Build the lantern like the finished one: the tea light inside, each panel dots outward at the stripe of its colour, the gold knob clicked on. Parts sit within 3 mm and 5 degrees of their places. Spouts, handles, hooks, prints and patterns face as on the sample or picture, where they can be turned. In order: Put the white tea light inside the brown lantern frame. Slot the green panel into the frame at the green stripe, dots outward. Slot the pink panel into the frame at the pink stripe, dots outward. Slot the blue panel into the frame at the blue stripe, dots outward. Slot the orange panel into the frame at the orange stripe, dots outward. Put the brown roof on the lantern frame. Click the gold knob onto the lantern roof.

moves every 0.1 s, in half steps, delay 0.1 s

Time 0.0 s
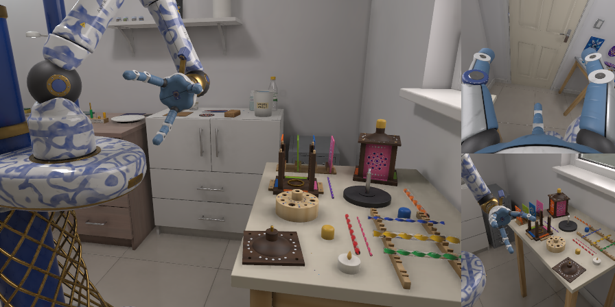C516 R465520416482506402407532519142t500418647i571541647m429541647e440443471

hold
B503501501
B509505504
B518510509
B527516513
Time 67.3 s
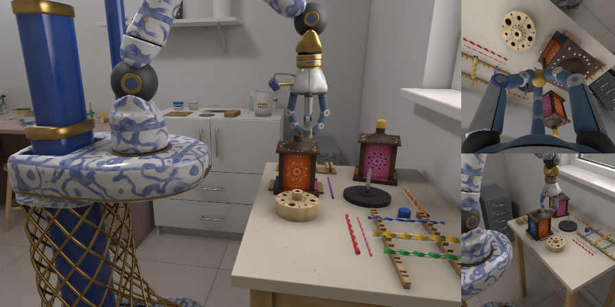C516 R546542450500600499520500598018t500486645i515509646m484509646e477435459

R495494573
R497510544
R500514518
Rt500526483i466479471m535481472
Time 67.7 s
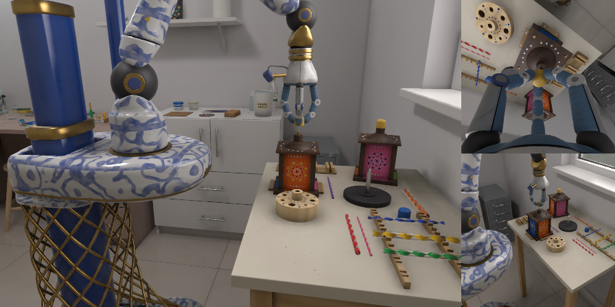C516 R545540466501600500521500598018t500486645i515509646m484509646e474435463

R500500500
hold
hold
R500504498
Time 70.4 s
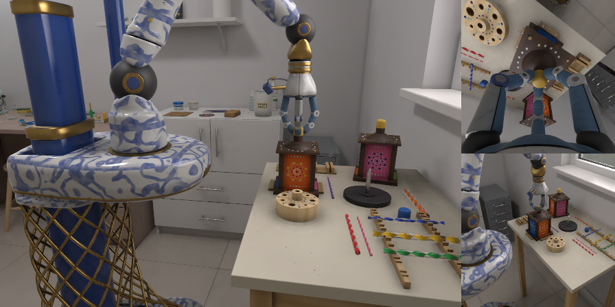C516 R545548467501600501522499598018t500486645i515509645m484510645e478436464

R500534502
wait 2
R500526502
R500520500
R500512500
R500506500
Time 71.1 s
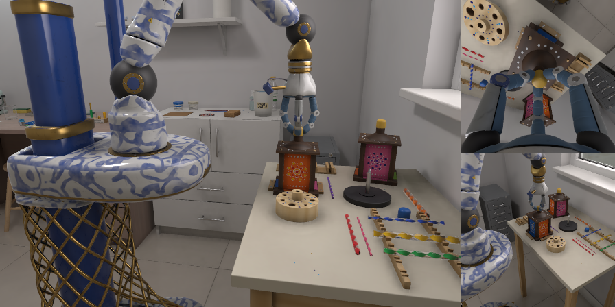C516 R545548467501600500522499598018t500486645i515509645m484509645e478436464

R500500500
R500494500
hold
R498496500
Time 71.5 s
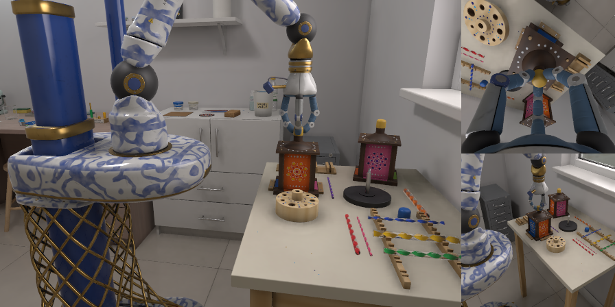C516 R545547467500600500521500598018t500486645i515509645m484509645e478436464

hold
R500498500
hold
R500502500
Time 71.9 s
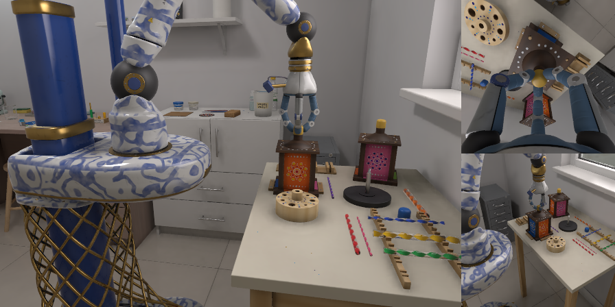C516 R545546467500600500521500598018t500486645i515509645m484509645e477436464

R500504500
hold
hold
hold
R500502500t500515492i481489489m519489489
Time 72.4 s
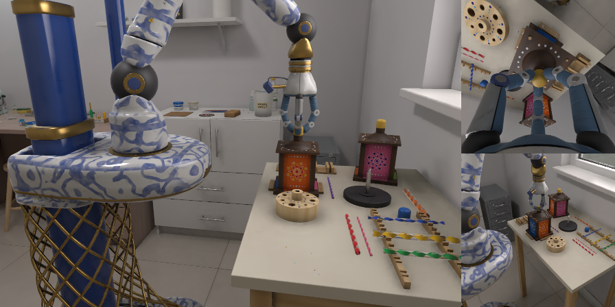C516 R545547467500600500522500598018t500486645i515509645m484509645e478436464

Rt500501500i499500500m501500500
Rt500499500i501500500m499500500
Rt500499500i501500500m499500500
Rt500498499i501500499m499500499
Rt500498499i501501499m499501499
Rt500489500i508504500m493505500
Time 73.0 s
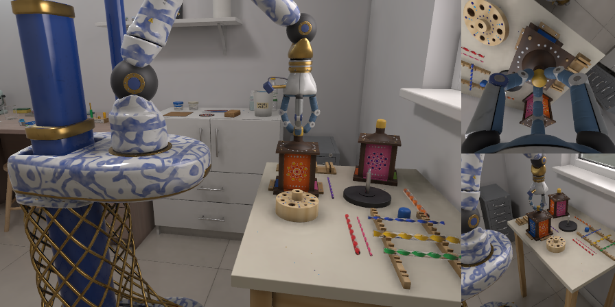C516 R545547467500600500522500598023t500483646i518510646m481510646e478436464

R500498500t500489501i509505501m491506501
R500486500i506503501m494503501
R498470500t500496501
R494454499t500493500i505503500m495503500
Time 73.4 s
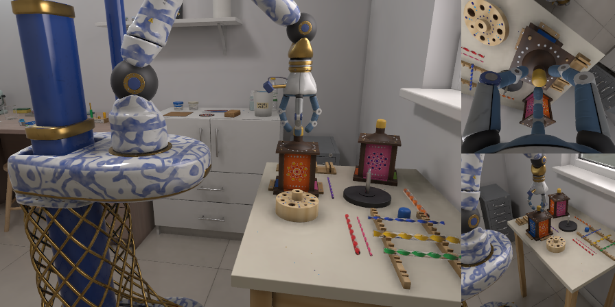C516 R545547467500600500522500598040t500473646i524514646m475515646e477436464

R489446498499500496500t500488500i510506500m491506500
R475444497502500481500t500484500i514508500m486508500
R458448495503500467500t500482500i516509500m484509500
R447450493505500458500t500482500i516510500m484509500
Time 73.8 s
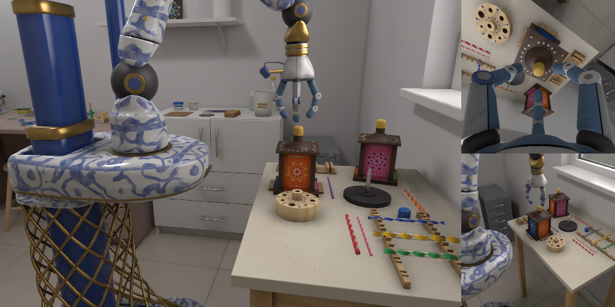C516 R543536467506600501522498598062t500460646i533519646m466520646e467432462

R447452493505500458500t500482500i517510500m484509500
R448454495504500460500t500482500i517510500m484509500
R452458496502500463500t500483500i516509500m484509500
R464468496502500471500t500482500i516509500m484509500
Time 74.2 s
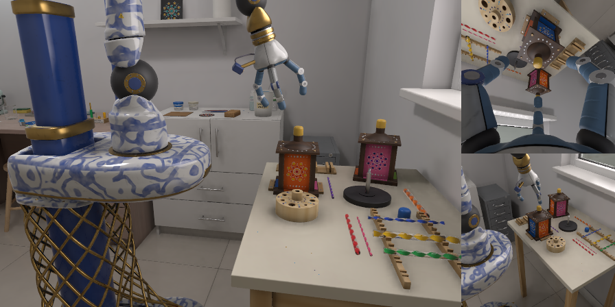C516 R534526466532595504520489597102t500440647i551529647m449529647e438428454

R477480497502500481500t500489501i513507500m487507500
R489490498t500494501
Rt500495500
R500500500500500500500t500498499
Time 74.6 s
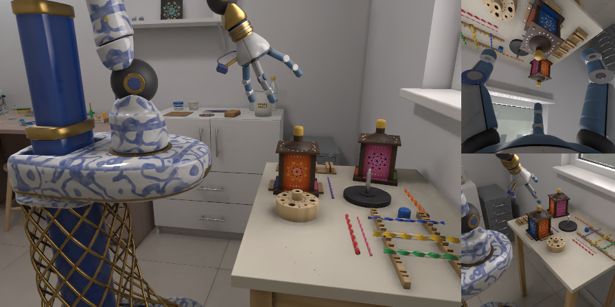C516 R528520465550587505517484597142t500420647i571541647m429541647e423430450

Rt500499499
hold
hold
hold
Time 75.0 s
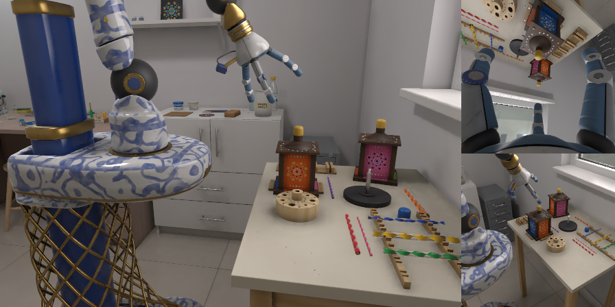C516 R527520465550587505517484597142t500418647i572541647m429541647e423430450

hold
hold
hold
hold
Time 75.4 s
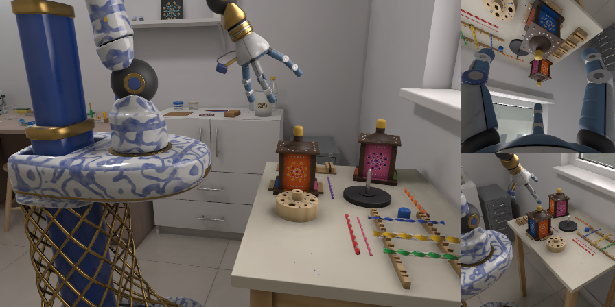C516 R528520465550587505517484597142t500418647i571541647m429541647e423430450

hold
hold
hold
hold
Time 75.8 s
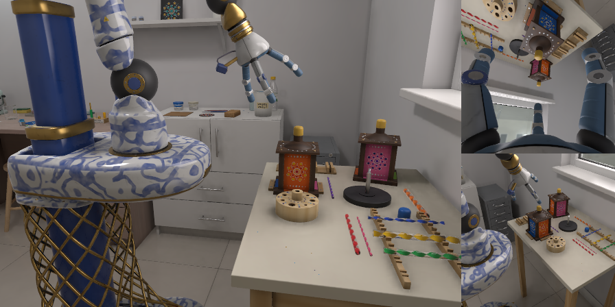C516 R528520465550587505517484597142t500418647i571541647m429541647e423430450

done
